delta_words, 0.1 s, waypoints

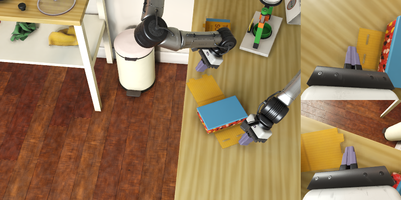R 172 1322 1127, -51 85 -14, -36 -6 93, 0. L 309 1322 765, -51 82 -24, -35 6 94, 0. Base. Camera 1354, -3 81 59, 100 3 0

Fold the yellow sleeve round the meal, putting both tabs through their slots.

R down 14 near 1 tipaway 0 open 1 L right 1 down 13 away 2 tipaway 0
